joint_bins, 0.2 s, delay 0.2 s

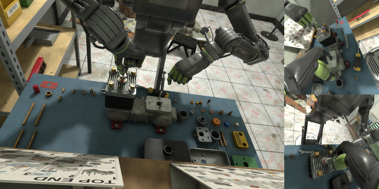R joints 96 38 -100 85 132 -88 -96, 429 -146 254, 0 0 -100, -77 63 0, 0, tips 12 37 124, 16 56 125, 7 44 68, -10 40 60, -21 40 55. L joints 40 40 -47 124 67 -77 -8, 370 73 182, -1 0 -100, -31 95 0, 39, tips 15 -10 124, 15 -84 125, 7 -43 74, -10 -40 66, -21 -39 60. Torso joints 454. Base. Camera 891 -154 662, -66 13 -74, -1 98 18

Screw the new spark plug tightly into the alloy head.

138 151 117 160 105 179 202 1 129 128 128 128 128 128 128 128 127 128 128 128 128 129 127 128 128 128 128 128 128 128 104 128 128 128 128 128 128 128 128 128 128 128 128 128 128 128 129 128 128 128
